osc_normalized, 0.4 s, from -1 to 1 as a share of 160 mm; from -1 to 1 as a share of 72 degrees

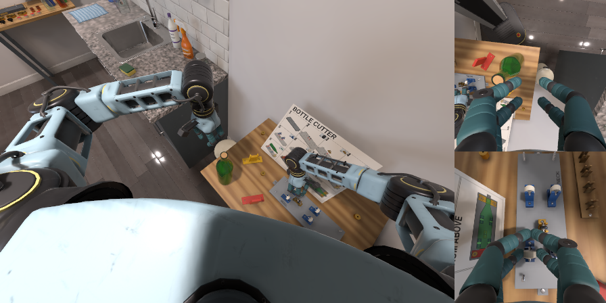R 341 -289 75, -30 -42 -86, -81 59 0, 0, tips 19 -6 130, 19 7 130, -19 17 131, -19 -18 131. L 377 138 354, 1 0 -100, 51 86 1, 26, tips 18 21 131, 19 -21 131, -19 -21 131, -19 20 131. Base. Camera 115 14 804, 43 10 -90, 22 -98 0

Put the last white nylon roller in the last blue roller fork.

[0.000, 0.000, -0.057, 0.000, 0.000, 0.000, 1.00, 0.000, 0.000, 0.000, 0.000, 0.000, 0.000, 0.000, 0.000, 0.000, 0.000, 0.000, 0.000, 0.000, 0.000, 0.000, 0.000, 0.000, 0.000, 0.54, 0.000, 0.000, 0.000, 0.000, 0.000, 0.000, 0.000, 0.000, 0.000, 0.000, 0.000, 0.000, 0.000, 0.000, 0.000]
